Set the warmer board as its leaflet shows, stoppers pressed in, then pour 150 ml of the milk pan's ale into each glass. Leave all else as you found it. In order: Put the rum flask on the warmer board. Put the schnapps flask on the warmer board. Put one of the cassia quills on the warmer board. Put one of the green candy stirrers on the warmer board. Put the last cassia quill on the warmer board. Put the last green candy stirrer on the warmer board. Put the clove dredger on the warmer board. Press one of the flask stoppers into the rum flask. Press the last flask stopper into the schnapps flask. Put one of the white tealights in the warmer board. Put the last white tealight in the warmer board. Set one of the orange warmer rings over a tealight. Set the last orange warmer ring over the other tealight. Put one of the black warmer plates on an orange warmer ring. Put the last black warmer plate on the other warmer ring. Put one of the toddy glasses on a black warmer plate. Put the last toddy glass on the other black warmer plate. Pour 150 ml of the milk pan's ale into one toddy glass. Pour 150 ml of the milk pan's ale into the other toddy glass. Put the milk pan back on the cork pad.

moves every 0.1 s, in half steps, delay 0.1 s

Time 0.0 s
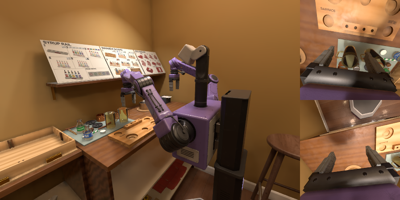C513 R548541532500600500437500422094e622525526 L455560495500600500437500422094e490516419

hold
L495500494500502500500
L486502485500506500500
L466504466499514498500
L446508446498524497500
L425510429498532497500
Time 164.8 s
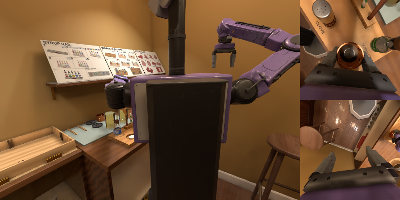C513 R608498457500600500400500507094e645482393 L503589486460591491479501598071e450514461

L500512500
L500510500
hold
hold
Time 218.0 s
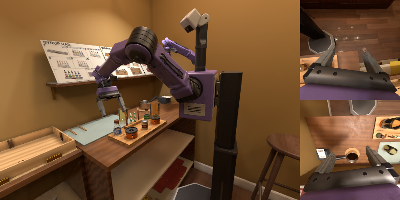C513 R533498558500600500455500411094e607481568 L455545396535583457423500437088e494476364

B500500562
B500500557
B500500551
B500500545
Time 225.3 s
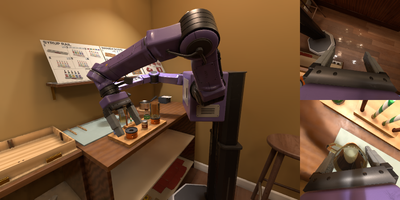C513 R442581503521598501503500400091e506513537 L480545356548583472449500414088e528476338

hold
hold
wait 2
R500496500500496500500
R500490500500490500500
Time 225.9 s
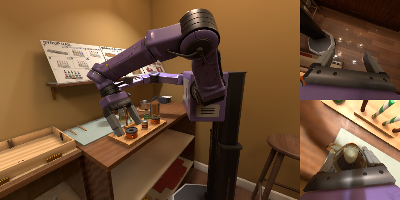C513 R442581503521598501504500400076e506513537 L480544356548583472449500414088e528476339

R498480496500478500500
R499468492500468500500
R497462484500458500500e496494486
R496458477500454500500
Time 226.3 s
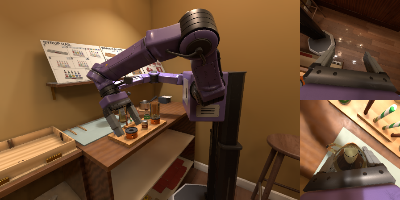C513 R442578503521598504518500402076e506512536 L480545356548583472449500414088e528476339

R495458474500452500500
R494460472500454500500
R496460471500454500500
R495462469500452500500
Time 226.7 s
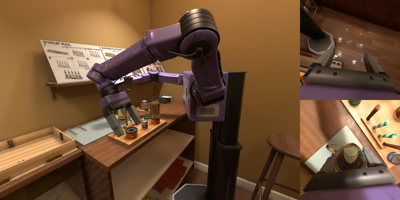C513 R441572499519598509544500410076e505510533 L480545356548583472449500414088e528476338

R497462469500452500500
R496464467500452500500e494496476
R496464467500454500500
R498466466500454500500
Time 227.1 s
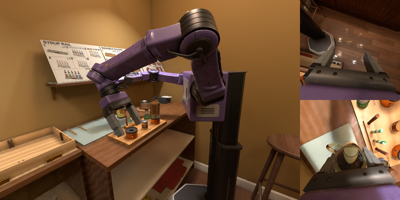C513 R440566493516598514567500426076e504508529 L480545356548583472449500414088e528476338

R500468465500452500500
R500468465500452500500
R499468463500452500500
R499468463500454500500
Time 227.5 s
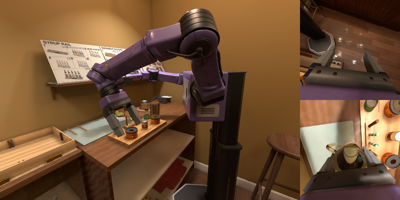C513 R440560487511598518585500448076e503507525 L480545356548583472449500414088e528476338

R501472464500452500500e498500486
R503472463498452501500
R505474463498452501500
R504474461501454502500
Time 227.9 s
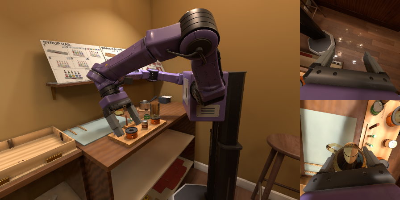C513 R440556481506598520596500473076e503506522 L480545356548583472449500414088e528476338

R506476460501454502500
R506478460500454500500
R507480462500452500500e498506490
R509482461500452500500
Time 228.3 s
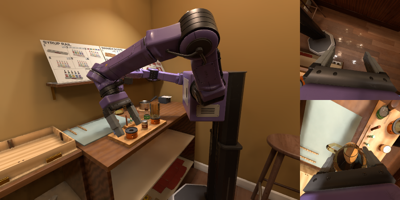C513 R441552474500598521600500500076e503505520 L480545356548583472449500414088e528476338

R511486460500452500500
R514486458500452500500
R517490459500452500500
R519492459500452500500
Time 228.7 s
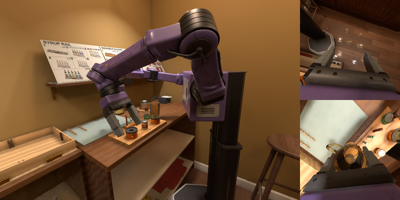C513 R442550468494598520596500529076e502507518 L480545356548583472449500414088e528476338

R519494459500454500500e498516496
R521496460500454500500
R523498459500454500500
R527500457500452500500
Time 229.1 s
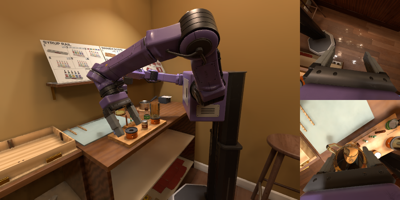C513 R445549461489598518584500554076e502508517 L480545356548583472449500414088e528476338

R529504456500452500500
R531506457498452501500e495528498
R531510457497452499500e497528497
R534512458499452498500e496532495
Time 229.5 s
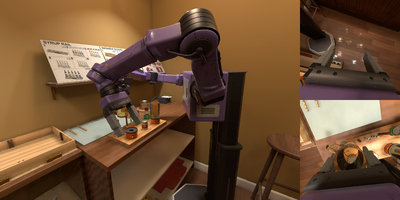C513 R450550453484598514566500575076e501511517 L480544356548583472449500414088e528476338

R534516458500452500500
R534518458500454500500
R536524458500454500500
R536526458500454500500
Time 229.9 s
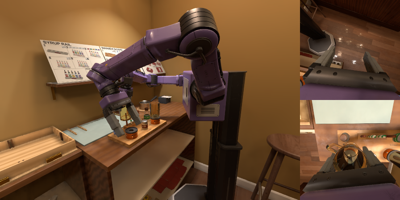C513 R455553446481598509543500590076e501517516 L480545356548583472449500414088e527476338

R535530460500452500500
R534534463500452500500e500550491
R531536466500454500500
R524536471500458500500
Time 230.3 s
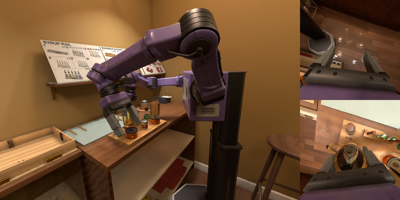C513 R461559440479598504516500599076e500523515 L480545356548583472449500414088e528476338

R516530482500466500500
R509524491497476499500
hold
R503504501500494500500
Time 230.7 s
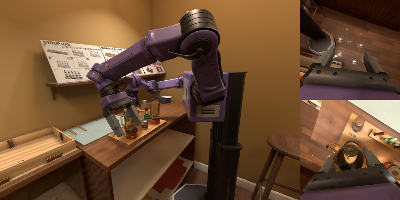C513 R464564436479598499497500600076e501530514 L480545356548583472449500414088e528476339

hold
hold
R500498500
R500498500
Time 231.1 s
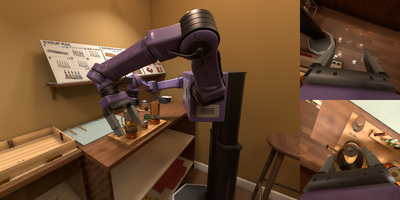C513 R464565436479598499495500600076e501531514 L480545356548583472449500414088e528476339

R500500500
R500502500
R499504498502500499500
R500506500
R502506499
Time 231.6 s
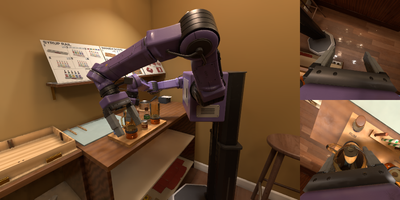C513 R464565436480598500495499600076e501531514 L480545356548583472449500414088e528476339

R502506499
R500508500
R500508500
R501506502
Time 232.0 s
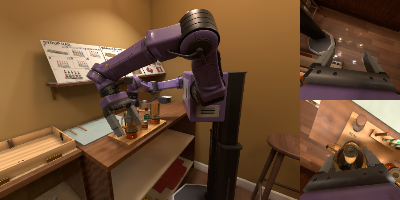C513 R464567436480598500495499600076e501531514 L480545356548583472449500414088e528476339

hold
hold
hold
R500502500500500500512
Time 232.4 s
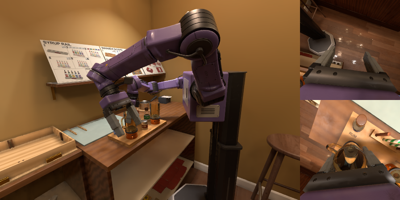C513 R464567436479598500495499600076e501532514 L480545356548583472449500414088e528476339

hold
hold
hold
hold
R503490501499504498500e499500494
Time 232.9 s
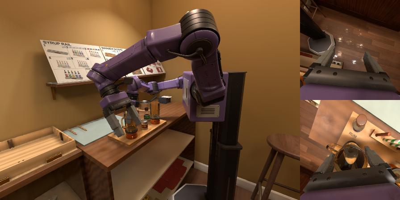C513 R464568436479598500495499600088e501532514 L480545356548583472449500414088e528476339

R504478500500510496500
R507460501500520491500
R509448500499530487500
R510446502500538485500
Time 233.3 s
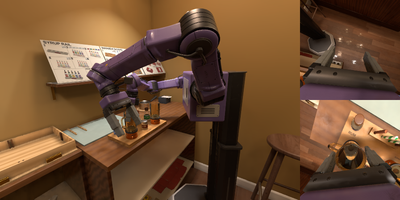C513 R464564436483598501502499600088e501530513 L480545356548583472449500414088e528476338

R510452502498542486500
R508462503498544486500e500454489
R507468506496546486500e501462497 Le500500500
R508474514496546486500e503468512
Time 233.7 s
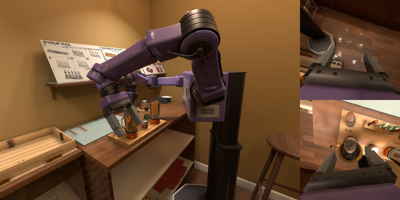C513 R466556437491600503527500596088e500520512 L480545356548583472449500414088e528476339

R508476527494546487500e503468525
R511484543492546488500e505478544
R511488559491546491500e508488567
R514494575492546493500e514492584
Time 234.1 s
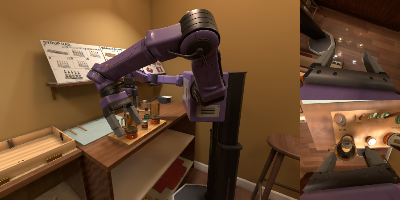C513 R467552441499600500552500586088e501515515 L480545356548583472449500414088e528476339

R515498587492546493495e521494596
R517504602490546493500e530506609
R519506614489546496496e540512618
R521508624490546498500
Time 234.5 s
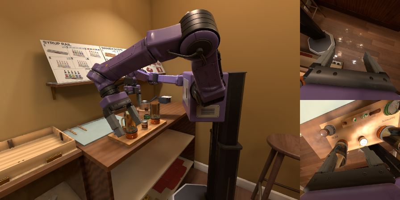C513 R470552456502600495573502569079e504514531 L480545356548583472449500414088e528476339

R521514629490544498497
R523516632491542500500e578514620
R523516632492540501496e585522611
R521516633494538501500e595520604
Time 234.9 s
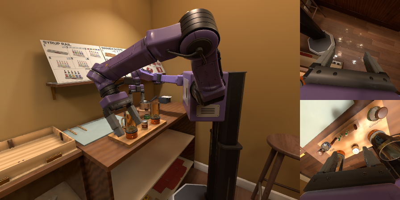C513 R473554478499599488588506547072e514517552 L480545356548583472449500414088e528476338

R521518633495536502497e602520594
R521520633495536502500e609516585
R521520633495534504497e613514576
R522518635495534504500e620508567
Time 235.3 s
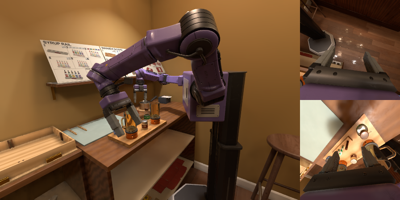C513 R477557500495599485596509527066e531520569 L480545356548583472449500414088e528476338

R522520635498532505497e620506556
R519520634498532505500e619502545
R519520634498532505500e616500533
R521522633498532505500
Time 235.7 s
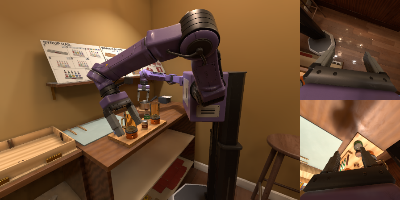C513 R480560522488598484599513507063e552521579 L480544356548583472449500414088e528476339

R521522633499532507500
R522522635501530506500
R522520635501530506500
R522520635501530506500e580490497
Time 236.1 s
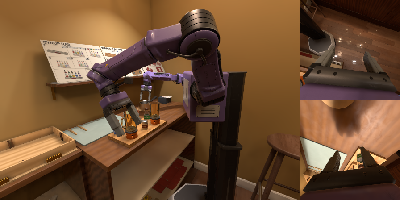C513 R484564545482597486598517489063e570521582 L480544356548583472449500414088e528476339

R520522636502530505500e571488492
R520522636502530505500e560486493
R522522635503530507500
R522522635503530507500
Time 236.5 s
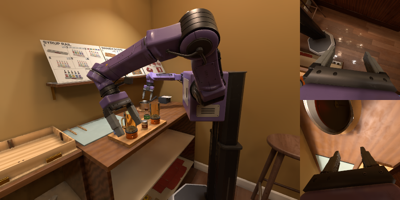C513 R487568568476597490594520472063e583519581 L480544356548583472449500414088e528476338

R522522635505530506500
R522524635504530505500
R522524635504530505500
R522522631504528505500
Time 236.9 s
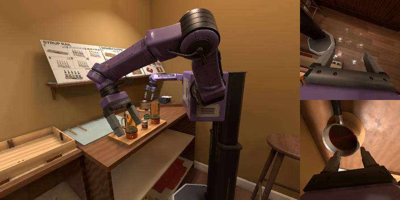C513 R491572591472596496587524457063e589518580 L480544356548583472449500414088e528476338

R519520619504526505500
R514514595504522505500
R510510566503516503500
R505506535
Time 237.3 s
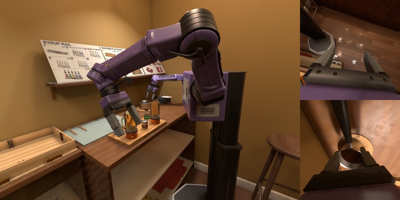C513 R494575610469595502579527445063e590519580 L480544356548583472449500414088e528476338

R502502514
hold
hold
hold
R500514500494500496500
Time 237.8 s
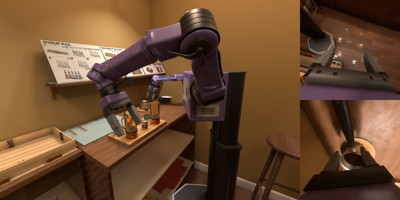C513 R495576613469595503578527444063e590519580 L480544356548583472449500414088e528476338

R500532500488498492500
R497556499480500485500
R497574497477506478500
R494580492480508474500
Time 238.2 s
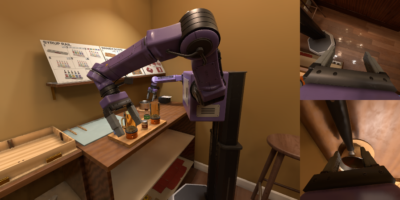C513 R495581613474596496579519442063e586520580 L480544356548583472449500414088e528476338

R494578487485508472500
R496562486492504477500
R497542488497500484500
R499522492
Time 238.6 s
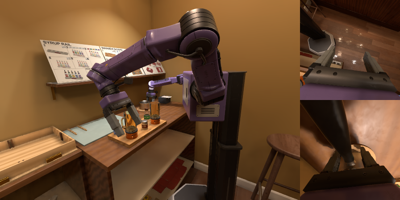C513 R494594611488599488578502438063e575522582 L480545356548583472449500414088e528476338

R498510496
hold
R500500500500500500460
R500500500500500500460
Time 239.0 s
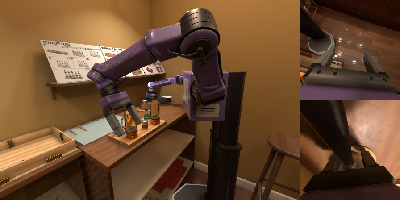C513 R493596610491599488579500438063e572523582 L480544356548583472449500414088e528476338

R500498500500500500460
R500498500500500500472
hold
hold
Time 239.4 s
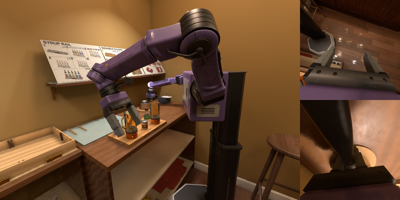C513 R493596610491599488579500438028e572523582 L480545356548583472449500414088e528476338

hold
hold
hold
hold
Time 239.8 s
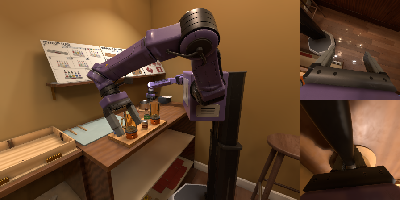C513 R493596610491599488579500438028e572523582 L480544356548583472449500414088e528476338

hold
hold
R500494500501498502500
R500490500501496502500
